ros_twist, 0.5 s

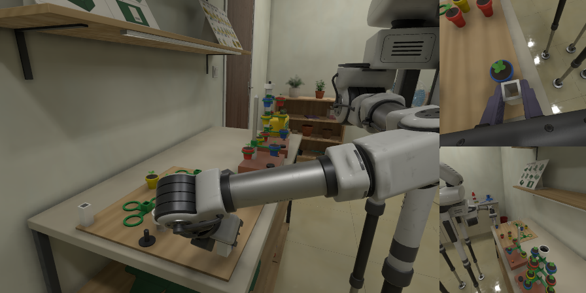R 491 337 92, -5 -69 -72, -100 7 0, 25. Base. Camera 329 758 434, 37 -88 -30, -92 -39 1

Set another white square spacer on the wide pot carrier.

twist: {linear: {x: 0.110, y: -0.127, z: 0.160}, angular: {x: 0.00, y: 0.00, z: 0.03}}
gripper: {position: 0.021}
cmd_vel: {linear: {x: 0.000, y: 0.000}, angular: {z: 0.000}}
